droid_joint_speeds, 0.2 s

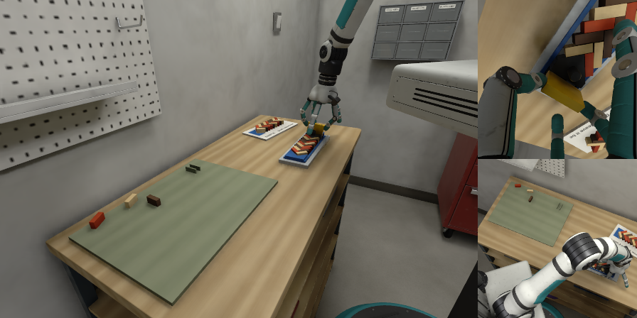R joints -12 46 105 8 25 -25, 583 122 886, 7 7 -100, 86 49 10, 57, tips 0 -36 147, 98 -32 140, 23 32 147, -20 28 145, -98 -32 141. Torso joints 785. Base. Camera -266 585 1207, 88 -16 -45, -20 -98 -3

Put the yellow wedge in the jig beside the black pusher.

[0.00, 0.06, -0.01, 0.02, -0.05, -0.02, 0.75, 0.000, 0.015, -0.005, -0.023, 0.009, 0.008, -0.013, -0.014, -0.007, 0.011, -0.018, -0.005, 0.021, 0.007, 0.014, 0.000, 0.000, 0.000, 0.00]
